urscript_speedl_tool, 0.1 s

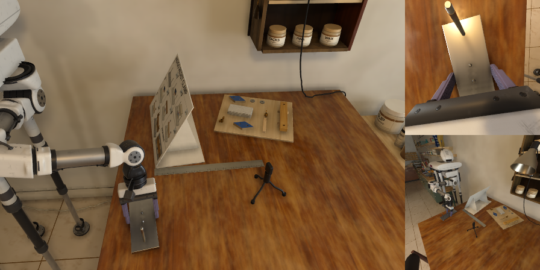R -189 800 544, 7 95 -32, -97 0 -23, 80. Base. Camera 1616, 0 65 76, 100 0 0

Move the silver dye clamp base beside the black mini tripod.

speedl(in_tool([0.018, 0.001, -0.054, 0.00, 0.00, 0.00]), a=5)
rq_move(93)
set_base([0.000, 0.000, 0.00])
